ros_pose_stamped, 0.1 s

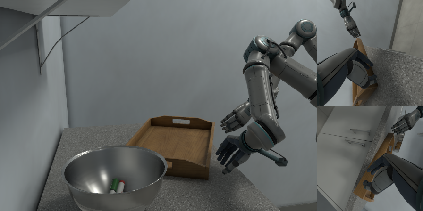R 464 73 45, 78 -2 -63, -13 97 -19, 28, tips 15 26 122, 21 69 123, 4 69 123, -13 70 119, -27 71 108. L 340 420 40, 53 12 -84, -31 95 -6, 28, tips 15 -26 122, 21 -69 123, 4 -69 123, -12 -69 119, -28 -72 108. Camera 62 1227 455, 53 -81 -25, -84 -55 0
right_pose: {position: {x: 0.4638, y: 0.0726, z: 0.0453}, orientation: {x: -0.099, y: 0.897, z: -0.059, w: 0.427}}
right_gripper: {position: 0.0283}
right_thumb: {thumb_x: 0.0146, thumb_y: 0.0257, thumb_z: 0.1216}
right_index: {index_x: 0.0213, index_y: 0.0687, index_z: 0.1232}
right_middle: {middle_x: 0.0040, middle_y: 0.0692, middle_z: 0.1226}
right_ring: {ring_x: -0.0129, ring_y: 0.0697, ring_z: 0.1190}
right_little: {little_x: -0.0273, little_y: 0.0709, little_z: 0.1079}
left_pose: {position: {x: 0.3398, y: 0.4195, z: 0.0402}, orientation: {x: -0.159, y: 0.945, z: 0.017, w: 0.284}}
left_gripper: {position: 0.0280}
left_thumb: {thumb_x: 0.0150, thumb_y: -0.0258, thumb_z: 0.1219}
left_index: {index_x: 0.0213, index_y: -0.0688, index_z: 0.1230}
left_middle: {middle_x: 0.0036, middle_y: -0.0689, middle_z: 0.1233}
left_ring: {ring_x: -0.0124, ring_y: -0.0692, ring_z: 0.1191}
left_little: {little_x: -0.0278, little_y: -0.0720, little_z: 0.1079}

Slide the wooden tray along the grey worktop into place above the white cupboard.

right_pose: {position: {x: 0.4796, y: 0.0802, z: 0.0260}, orientation: {x: -0.092, y: 0.885, z: -0.060, w: 0.453}}
right_gripper: {position: 0.0278}
right_thumb: {thumb_x: 0.0146, thumb_y: 0.0258, thumb_z: 0.1216}
right_index: {index_x: 0.0212, index_y: 0.0682, index_z: 0.1223}
right_middle: {middle_x: 0.0039, middle_y: 0.0694, middle_z: 0.1227}
right_little: {little_x: -0.0274, little_y: 0.0708, little_z: 0.1079}
left_pose: {position: {x: 0.3506, y: 0.4214, z: 0.0204}, orientation: {x: -0.159, y: 0.943, z: 0.011, w: 0.294}}
left_gripper: {position: 0.0284}
left_thumb: {thumb_x: 0.0147, thumb_y: -0.0253, thumb_z: 0.1217}
left_middle: {middle_x: 0.0036, middle_y: -0.0688, middle_z: 0.1233}
left_little: {little_x: -0.0279, little_y: -0.0722, little_z: 0.1080}
